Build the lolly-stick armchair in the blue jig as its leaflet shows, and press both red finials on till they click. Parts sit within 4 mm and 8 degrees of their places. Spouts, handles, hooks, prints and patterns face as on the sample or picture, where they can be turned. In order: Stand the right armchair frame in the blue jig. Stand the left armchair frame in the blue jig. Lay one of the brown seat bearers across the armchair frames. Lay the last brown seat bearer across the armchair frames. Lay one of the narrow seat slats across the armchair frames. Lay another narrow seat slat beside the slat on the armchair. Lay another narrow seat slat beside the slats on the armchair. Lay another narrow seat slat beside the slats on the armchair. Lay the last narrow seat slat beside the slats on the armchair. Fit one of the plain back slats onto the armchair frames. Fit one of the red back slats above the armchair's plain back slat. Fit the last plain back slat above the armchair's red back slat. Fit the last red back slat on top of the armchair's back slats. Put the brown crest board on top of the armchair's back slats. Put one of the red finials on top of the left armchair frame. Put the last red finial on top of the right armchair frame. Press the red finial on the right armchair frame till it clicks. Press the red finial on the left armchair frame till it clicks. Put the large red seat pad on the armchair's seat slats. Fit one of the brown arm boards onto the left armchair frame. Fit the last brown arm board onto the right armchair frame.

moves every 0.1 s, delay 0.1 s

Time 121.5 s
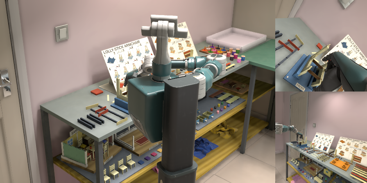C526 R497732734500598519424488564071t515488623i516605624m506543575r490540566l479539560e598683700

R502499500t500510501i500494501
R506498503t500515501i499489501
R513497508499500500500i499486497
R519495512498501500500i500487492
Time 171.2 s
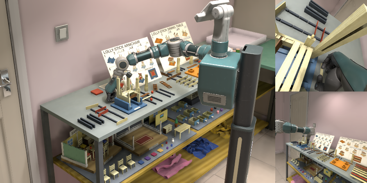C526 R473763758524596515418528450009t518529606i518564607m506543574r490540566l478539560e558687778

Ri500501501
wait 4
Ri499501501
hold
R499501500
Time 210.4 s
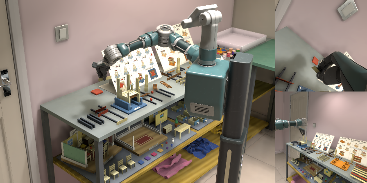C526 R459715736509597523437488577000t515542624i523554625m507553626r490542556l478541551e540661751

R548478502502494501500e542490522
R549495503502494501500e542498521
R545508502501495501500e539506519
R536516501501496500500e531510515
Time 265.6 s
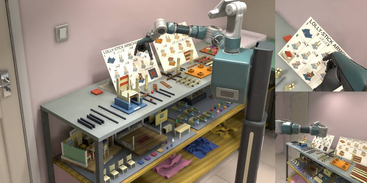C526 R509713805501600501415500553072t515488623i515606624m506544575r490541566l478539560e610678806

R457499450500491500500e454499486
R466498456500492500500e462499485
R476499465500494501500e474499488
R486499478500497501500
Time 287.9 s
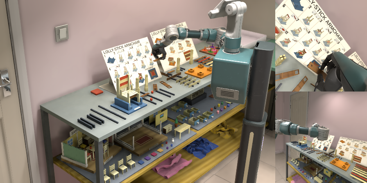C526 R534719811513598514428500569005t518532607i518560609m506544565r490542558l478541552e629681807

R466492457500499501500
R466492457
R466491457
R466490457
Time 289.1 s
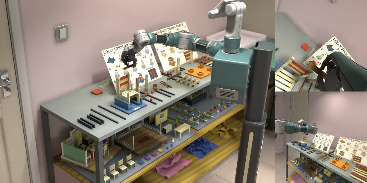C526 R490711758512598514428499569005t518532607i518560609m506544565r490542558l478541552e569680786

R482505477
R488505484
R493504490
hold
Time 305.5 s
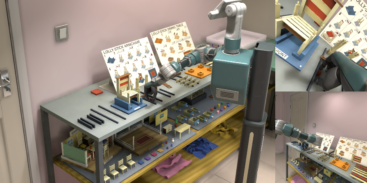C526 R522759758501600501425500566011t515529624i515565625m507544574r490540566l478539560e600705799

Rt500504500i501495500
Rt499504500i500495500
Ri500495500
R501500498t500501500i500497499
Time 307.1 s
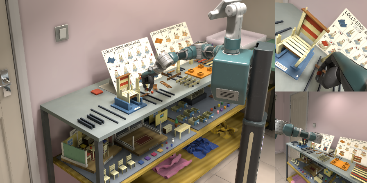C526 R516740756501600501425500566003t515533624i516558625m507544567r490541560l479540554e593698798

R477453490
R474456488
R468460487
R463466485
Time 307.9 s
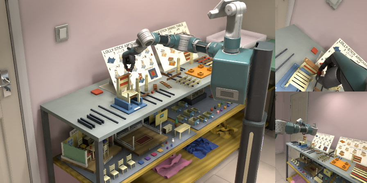C526 R489708746502600500425501566003t515534624i516559625m507544568r490541560l478540554e566682783

R474502490i501495499
R483503493t501506499i501494499m500500499
R491506495t501504499i501495499
R497506497
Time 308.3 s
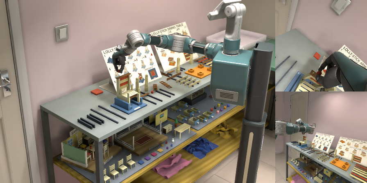C526 R477709742501600501425501566002t515534624i516559626m507544568r490541560l479540554e559681775

Rm500500501
Rr500500501l500500501
hold
hold
R500501499
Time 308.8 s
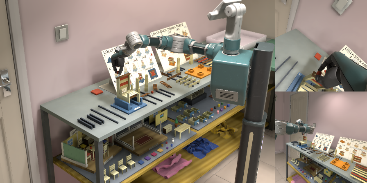C526 R476711742501600501425500566003t516533624i516558626m507544568r490541561l478540555e558682775

R500503499500500501500
R499505499
R500505499
R500505498
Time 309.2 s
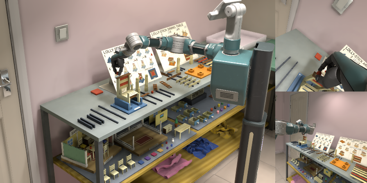C526 R476712742500600501425500566003t516533624i516558626m507544568r490541561l478540555e559683775

R500504498
R501504499
R501504499
R501503499
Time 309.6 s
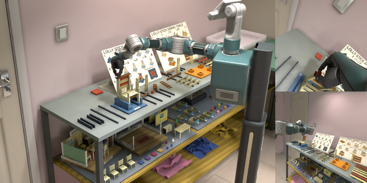C526 R476714742500600501425500566003t516533624i516558626m507544568r490541561l478540555e559684775

R500502498
R501502498
R501503498
R501502499
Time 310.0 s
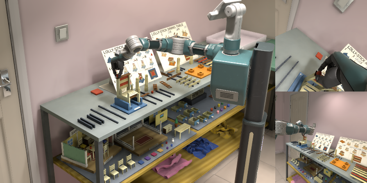C526 R476716742500600501425500566003t516533624i516558626m507544568r490541561l478540555e559684775

R500501499
hold
hold
R501500499t500504499i500496499
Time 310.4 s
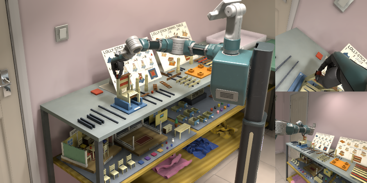C526 R476716742500600501425500566003t516533624i516558626m507544568r490541561l478540555e559685775

Rt500502499i500498499
Rt500499500i500501500
Rt500499500
Rt500498500i500502500
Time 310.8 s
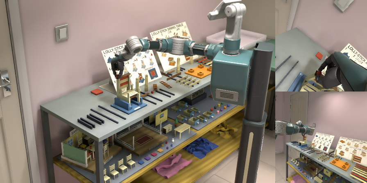C526 R476716742500600501425500566004t516532624i516559626m507544568r490541561l478540555e559685775

R501499498t500498500i500502500
Rt500496500i499504500
Rt500496500i499506500m500500502r500500502l500500502
Rm500499503r500499503l501499503
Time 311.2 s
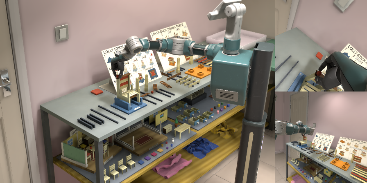C526 R476716742500600501425500566009t515529624i515562626m507544568r490541561l478540555e559685775

Rm500499504r500499504
Rr500500502l500499502
Rm499500502r500500502l500500502
Rm499501502
R500496499
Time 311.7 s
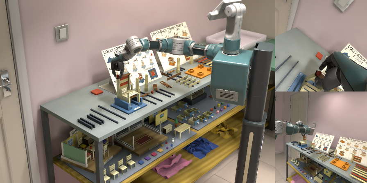C526 R476716742500600501425500566013t515527624i515566626m506543573r491540565l479539559e559685775

R501491499
R504486501500501500500
R508482504499502501500
R516483512499505501500
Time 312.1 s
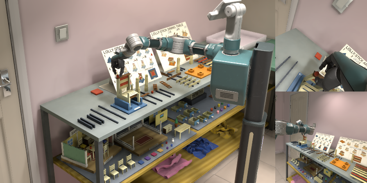C526 R477712743500600501426500567013t515527624i515567626m506544574r491540566l479539560e559684775

R525488520499508501500
R533495527499510502500e523500524
R538500531498512502500e530503528
R539510532498512502500e533510527
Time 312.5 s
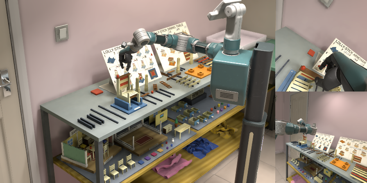C526 R488708752497600499434499576013t515527624i515567626m506544574r491540566l479539560e566683783

R537521531498512502500e537516526
R536529529499512502500e536518522
R535531528499511502500e538517520
R535532528499511501500e539515518
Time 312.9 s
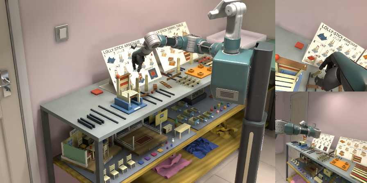C526 R503717766493600497449499586013t515527624i515567626m506544574r491540566l479539560e581688794

R535531529499511502500
R535531528499511502500
R534531527499511502500
R528533522499509502500
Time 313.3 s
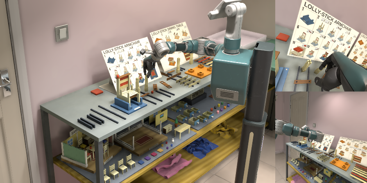C526 R518731778490599497463499593013t515527624i515567626m506544574r491540566l479539560e599694801

R520535516500506501500
R511533509500504500500
R505530503
R502523500e505504500
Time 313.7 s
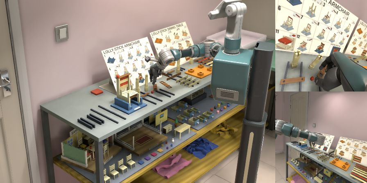C526 R526745785488599497472499596013t515527624i515567626m506544574r491540566l479539560e610699803

R501515499
R501507499
hold
R500500499
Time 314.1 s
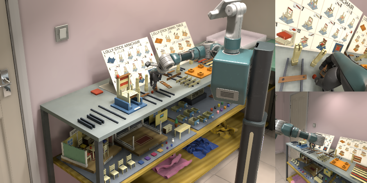C526 R526751785488599497472499596013t515527624i515567626m506544574r491540566l479539560e611700803

hold
hold
R501501498
R500503497500499500500
R500505497
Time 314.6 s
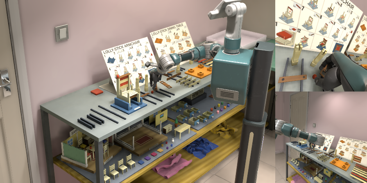C526 R526752785488599497472499596013t515527624i515567626m506544574r491540566l479539560e611700803

R500505497500499499500
R500505497500498498500
R500505497
R500505497501499499500
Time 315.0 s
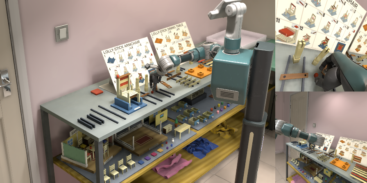C526 R526754784490599497469500595013t515527624i515567626m506544574r491540566l479539560e611701802

R500505498
R500505499
R500505499
R501505499
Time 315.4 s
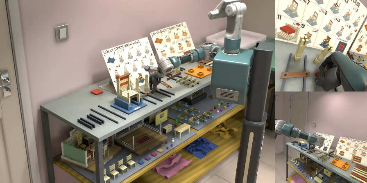C526 R526757784491600498469499595013t515527624i515567626m506544574r491540566l479539560e610702802

R501505499
R501504499
R500503498
R500502498
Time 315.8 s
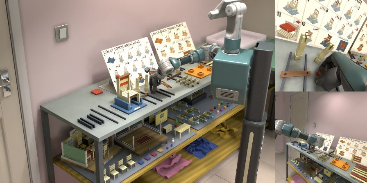C526 R526759784491600498469499595013t515527624i515567626m506544574r491540566l479539560e610703802

R500502499
R501502499
R501499499
hold
Rt499500500
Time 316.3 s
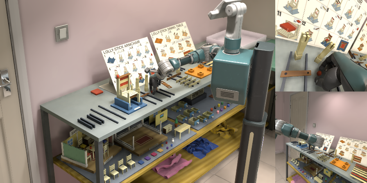C526 R526759784491600498469499595013t516527624i515567626m506544574r491540566l479539560e610704802

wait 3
Rt500502500i500497500
Rt500505500i500494500
Ri500494500
Rt500504500i501493500
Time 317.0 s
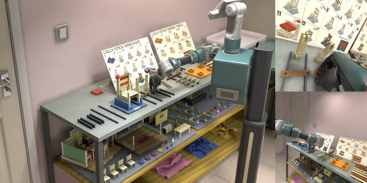C526 R526759784491600498469499595010t515529624i515564626m506544574r491540566l479539560e610704802

Rt500504500i501493500
Rt500504500i501493500
Rt501503499i501495498
Rt501507497i501492496m500500497r500500497l500500497
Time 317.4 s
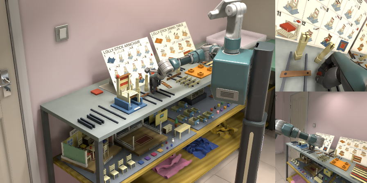C526 R526759784491600498469499595004t515532625i516558627m506544574r491540566l479539560e610704802

Ri501494497
Rt501510498i501492498m500500497r500500497l501500497
R500500499m500500497r500500497l501501498
Rm500500497l501501498
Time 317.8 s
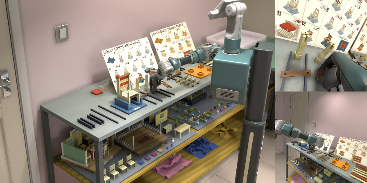C526 R526759784491600498469499595003t515533624i516557626m506544571r491540563l479539557e610704802

Rt501508498m500500497r499500497l500500498
Rm500500497l500500498
hold
Rm500500497r500501499l500501498
R501495498
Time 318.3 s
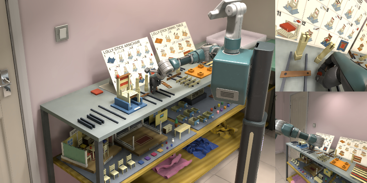C526 R526759784491600498469499595002t515533625i516557626m506544567r490540559l479540554e610704802

R501489498500499500500
R500478499r500501499
R498469498
R492463493500499500500
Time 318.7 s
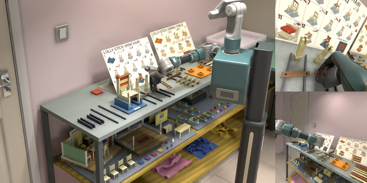C526 R526755784491600497468499595003t515533625i516557626m506544565r490541558l479541552e610702802

R485459487500497500500
R477459480500496499500e471489496
R471461476500495500500e462488491
R468462474500495500500e461488489
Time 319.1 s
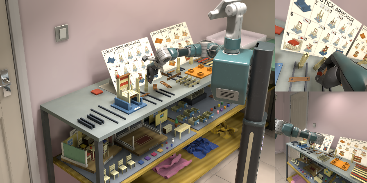C526 R520739779491600497465500594003t515533625i516557626m506544565r490541558l479541552e602698801

R468462474500494500500
R468462474500494500500
R469463474500495500500
R471466476501495500500e469481485
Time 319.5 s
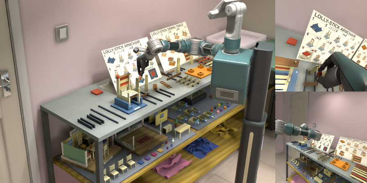C526 R505723769491600496457500590003t515533625i516557626m506544565r490541558l479541552e585693796

R474471479501496501500e475475487
R479479483500497501500e482478490
R484487485500497500500
R489497490
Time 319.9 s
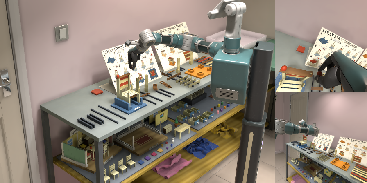C526 R494711760491600496452500588003t515533625i516557626m506544565r490541558l479541552e574683789

R494503494500499501500
R498505497
hold
hold
